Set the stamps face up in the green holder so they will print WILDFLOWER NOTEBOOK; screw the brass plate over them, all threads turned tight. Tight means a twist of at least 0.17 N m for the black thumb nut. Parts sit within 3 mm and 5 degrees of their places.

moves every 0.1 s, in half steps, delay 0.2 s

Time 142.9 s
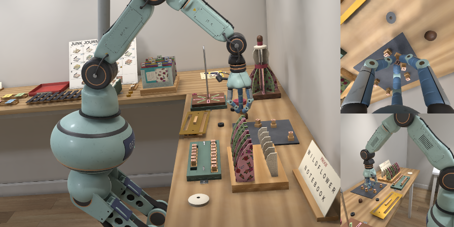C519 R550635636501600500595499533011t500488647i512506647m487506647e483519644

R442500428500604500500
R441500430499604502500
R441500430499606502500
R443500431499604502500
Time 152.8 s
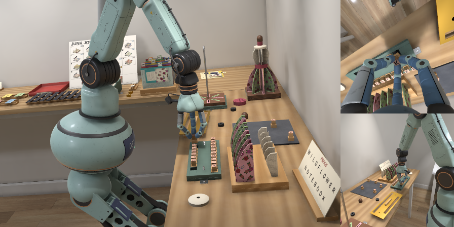C519 R502639592500600500591500542011t500486647i511506646m488508646e462508629

hold
R499508502499504504500
R499518502497508507500
R502518501498506506500
R503514500
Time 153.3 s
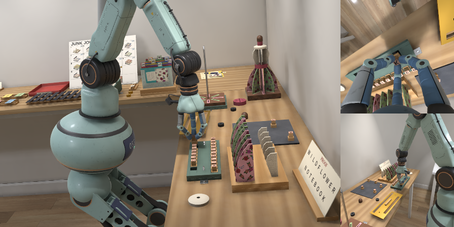C519 R502640592499600500592501540011t500486647i511506646m488508646e464509628

R501510498
R501510498
R500512500
R500510500
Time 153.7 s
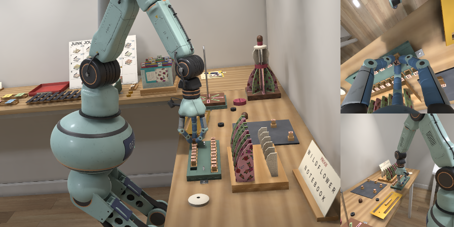C519 R502643592496600499592504538011t500486647i511506646m489508646e466511627

R499506502
hold
hold
hold
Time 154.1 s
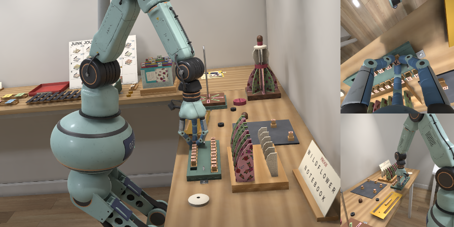C519 R502645592496600499592504538011t500486647i511506646m488508646e467512626

Rt500491500i509505499m492505500
Rt500486499i508505499m492505499
Rt500488498i508505499m492505499
Rt500495500i503502501m495502500
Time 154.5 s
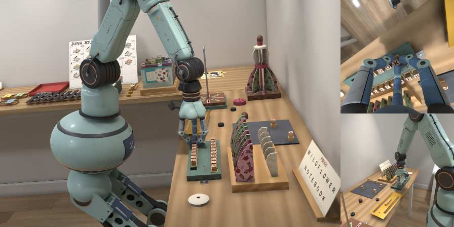C519 R502645592496600499592504538013t500485647i511507646m488508646e467512626

Rt500504500i500500501m500499501
Rt500507501m502498501
Ri498499501m503498501
hold
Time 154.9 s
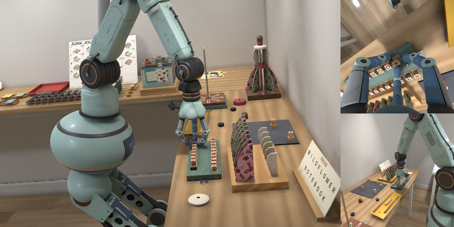C519 R502645592496600499592504538029t500476646i518511646m481512646e467512626

Ri499499501
Rt500501500m501499500
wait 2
R500488500
R503472500
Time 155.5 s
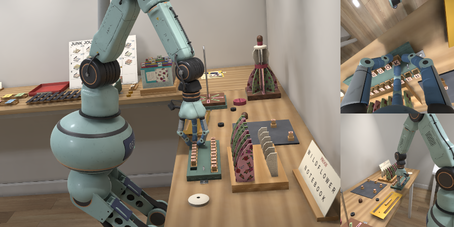C519 R502645592496600499592504538022t500481647i517510647m483510646e467512626

R515464504500492500500
R532466511501478498500
R562480522501460498500
R587494529503444500500
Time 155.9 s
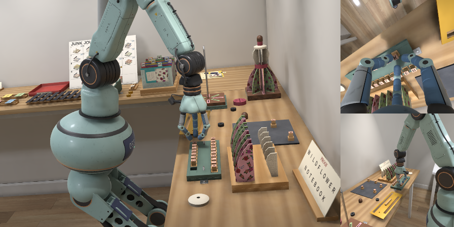C519 R504639592497600499591504542022t500481647i517510647m484510646e465510628

R600500532504436498500
R603502534503434497500
R603502534503434497500
R597504532503438497500
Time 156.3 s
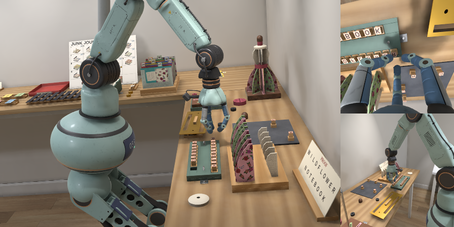C519 R520637598497600499570502571022t500481647i517510647m484510646e471513630

R575510525501452496500
R547514518501468496500
R524510509
R507504501501496498500
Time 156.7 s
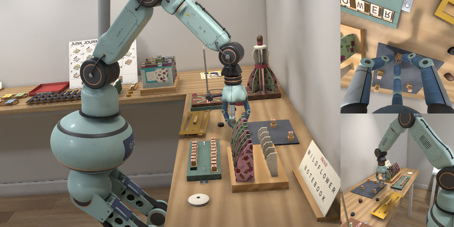C519 R540638604499600500533501595022t500481647i517510647m484510646e481520631

hold
hold
R497512500
R497524500
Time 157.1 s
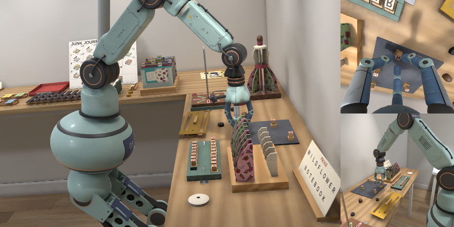C519 R543640605500600500526500597022t500481647i517510647m484510646e482522631

R500526500500498500500
R501520498
R500510500
hold
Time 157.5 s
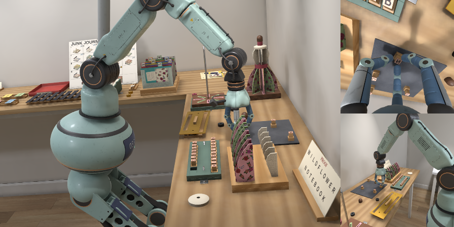C519 R543644605500600500525500597022t500481647i517510647m484510646e484523631

hold
hold
Rt500507500i495497500m505497500
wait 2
Ri497498499m503498500
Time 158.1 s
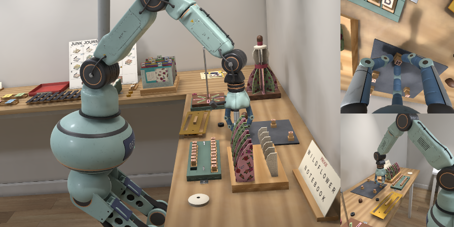C519 R543645605500600500525500597022t500481647i517510647m484510646e484524631

R500502500i495498498m505498499
Ri493498498m506497499
Ri492498497m508497498
Ri491498496m509497496
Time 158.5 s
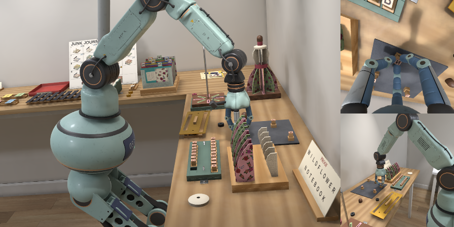C519 R543645605500600500525500597013t500488647i514507647m486507647e484524631

Rt500501500i491498496m511498495
hold
hold
R500486500
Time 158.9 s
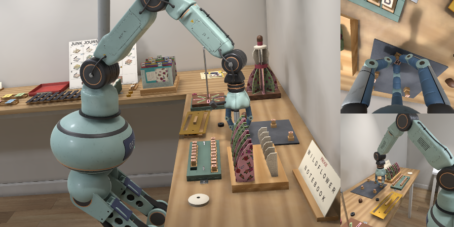C519 R543645605500600500525500597011t500487647i512506647m487506648e485524630

R498470499
R495456496
R489452491
R463466473500498500500
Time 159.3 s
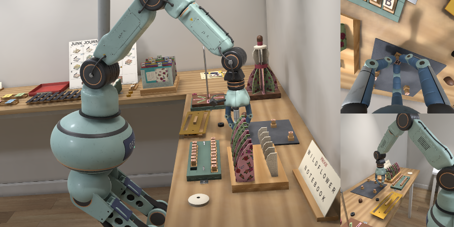C519 R543642605500600500525500597011t500488647i513506647m487506648e483522631

R436482451500496500500
R417494434500494500500
R410498420499492502500
R411500413499492502500
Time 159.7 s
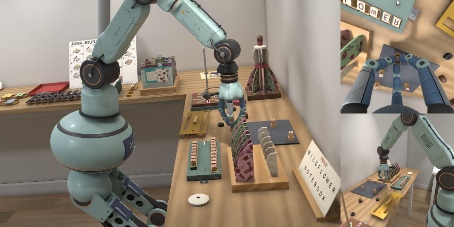C519 R537635601500600500524500597011t500488647i513506647m487506648e476517630

R414500405500492500500
R421500400500492500500
R429500397499492502500
R437500393499492502500
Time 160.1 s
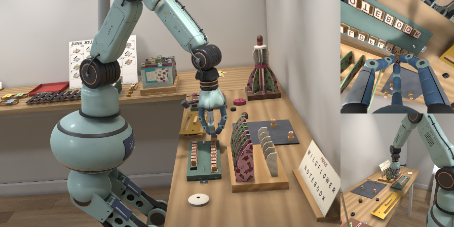C519 R518635584500600500519500598011t500488647i513506647m487506648e468513623

R444502391499492502500
R454506404499492502500
R468510425
R484518459497498500500
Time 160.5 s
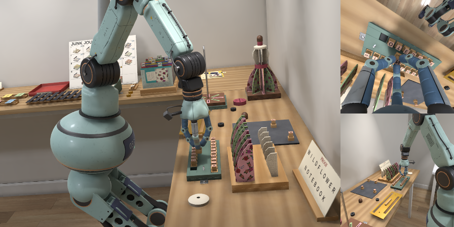C519 R502635558500600501512499599011t500488647i513506647m487506648e464516612

R496524486
R501518498
hold
hold
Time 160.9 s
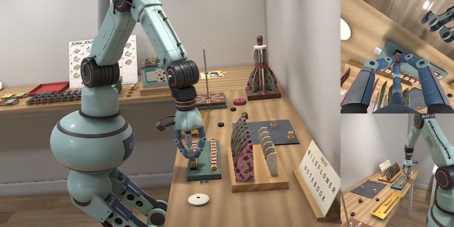C519 R497638548500600500509500600011t500488647i513506647m487506648e464520606

hold
R499508502497500500500
R499518502496500502500
R502518504
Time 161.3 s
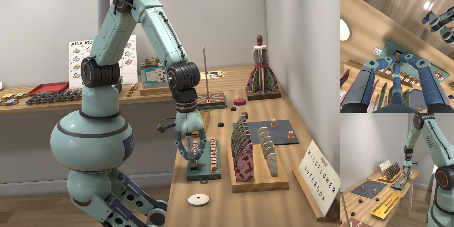C519 R498639548500600499509501600011t500488647i513506647m487506648e465521605

R503514503
R502512501
R500510500
R500510500
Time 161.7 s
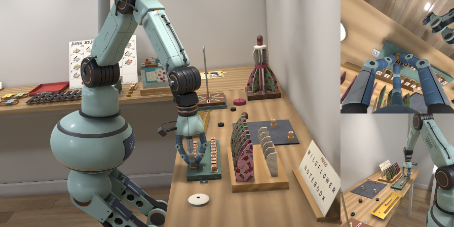C519 R498642548499600498509502600011t500488647i513506647m487506648e466522605

R500510500
R500508500
hold
R500502500i499501499m501501499
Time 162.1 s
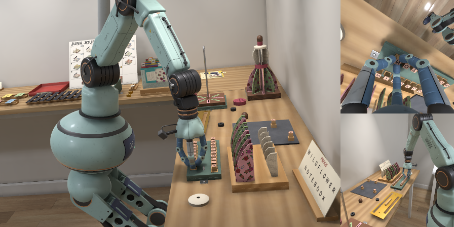C519 R498645548499600498509502600011t500488647i513506647m487506647e466523604

Ri498502499m501502498
Rt500492499i502503499m497504499
Rt500488499i504504500m496504500
Rt500488500i506504500m494504501
Rt500497501i505502501m496501502
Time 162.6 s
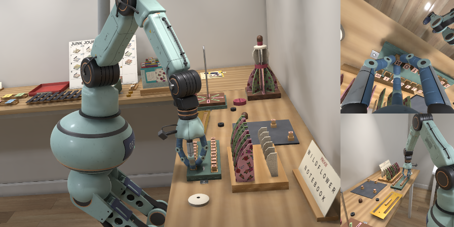C519 R498645548499600498509502600016t500485646i514508646m486508646e466523604

Rt500502500i501500500m499500500
Rt500504500i498499500m502499500
Rt500503500m502499499
hold
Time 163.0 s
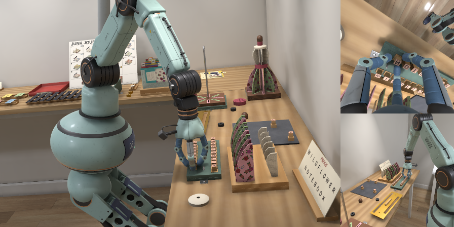C519 R498645548499600498509502600027t500478647i519510647m481510648e467523604

hold
hold
R500486500t500497500i502501500m498502500
R500472503
R502464517500508500500
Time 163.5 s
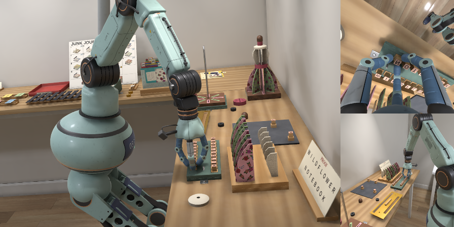C519 R498645548499600498509502600022t500481647i517510647m483509647e466523604

R503468538500518500500
R507480575500532500500
R510492606500546500500
R512498622500556500500
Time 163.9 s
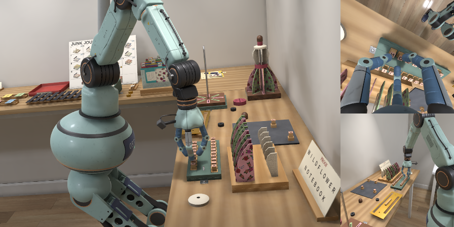C519 R498638554499600498519502598027t500478647i518511647m481511647e465519609

R512500625501558498500
R511500624501556498500
R511500624503556500500
R511498627503558500500
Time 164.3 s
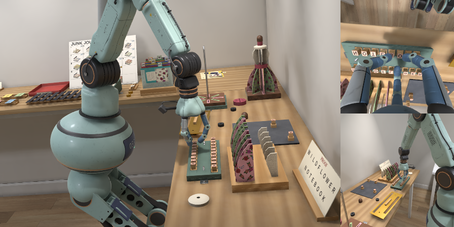C519 R501638580499600497556502583027t500478647i518511647m481511647e463511623

R512500628501558498500
R511500627501558498500
R511500627504558498500
R512500625504558498500
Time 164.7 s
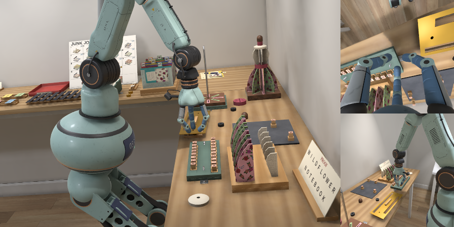C519 R503638608499600497586502552027t500478647i518511647m481511647e461505635

R512500625503558500500
R512500625503556500500
R511502620503554500500
R510506593503542500500
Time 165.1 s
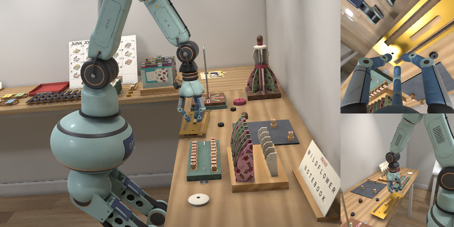C519 R505638635500600498599500511027t500478647i518511647m481511647e459503645

R507510562503528500500
R505508529503514500500
hold
hold
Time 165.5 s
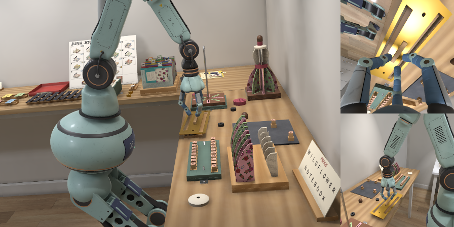C519 R507639653500600499599500484027t500478647i518511647m481511647e460503651

R500500500
hold
R502508501
R503518503500502500500
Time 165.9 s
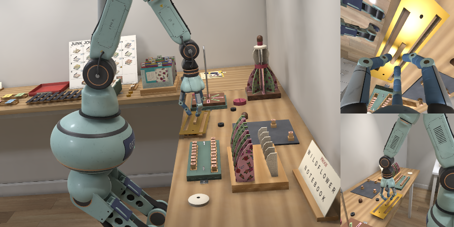C519 R507639653500600500599500483027t500478647i518511647m481511647e461504651

R503522503
R502522501
R500520500
R500518500
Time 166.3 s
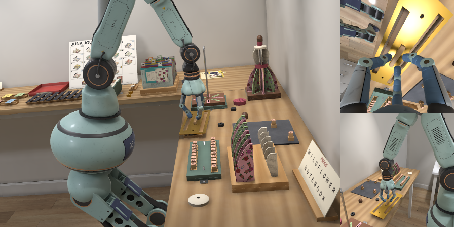C519 R508643653500600500598500482027t500478647i518511647m481511647e464505651

R500510500
R500504500
hold
hold
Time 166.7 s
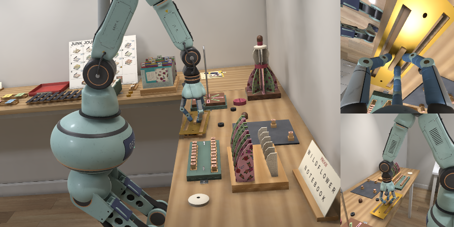C519 R508646653500600500598500482027t500478647i518511647m481511647e467507651

Rt500511500i496498500m504497500
hold
Ri497498500
Rt500506499i497498499m503498499
Rt500508497i496496498m504496498
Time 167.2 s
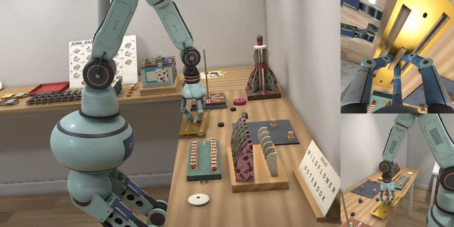C519 R508646653500600500598500482020t500484647i517510647m483510647e467507651

Rt500510496i495495498m505494497
Rt500511494i495493497m506493496
R500500500t500512493i495491497m506491496
Rt500513492i495490497m506490496
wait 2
R500486500
R500470497
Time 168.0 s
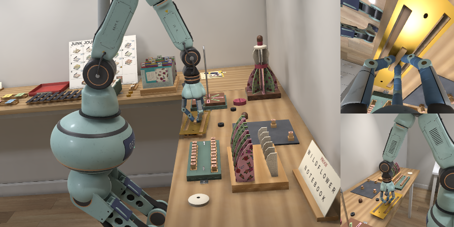C519 R508646653500600500598500482016t500487647i514510647m486510647e467507651

R500456487
R500452472
R501466444500498500500
R502484417
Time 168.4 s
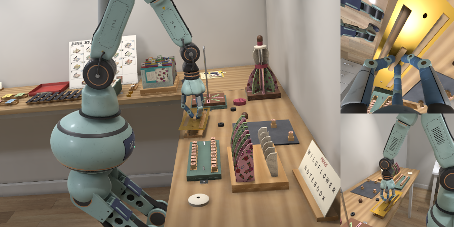C519 R508641652500600500598500482016t500487647i514509647m486510646e462504651

R502494402500498500500
R500498398500498500500
R500500395500496500500
R502500396
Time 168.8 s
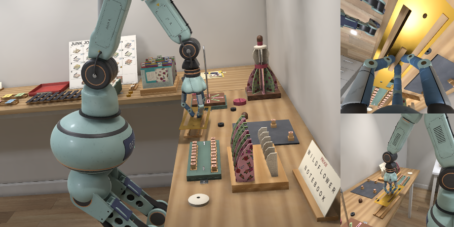C519 R508636639500600500599500483015t500487647i514509647m486509646e459503646

R501498393497498500500
R500498395497498500500
R502500396497496500500
R502500396
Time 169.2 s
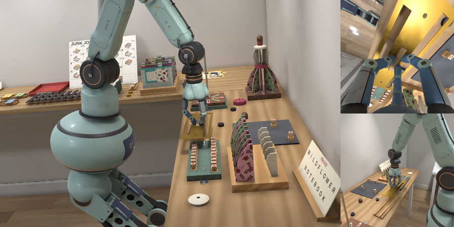C519 R508636617500600501599500486015t500486647i514509647m486509646e461505638

R503498397498498499500
R500498398498496499500
R500500398
R503500404499498502500
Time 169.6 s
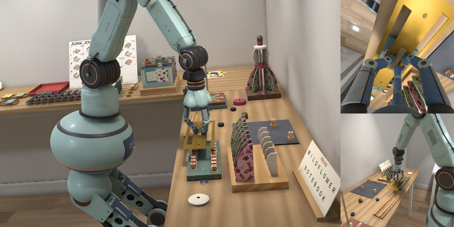C519 R508636594500600501599500488015t500486647i514509647m486509646e464509629

R501502429499498502500
R500506456
R501512480
R501518496
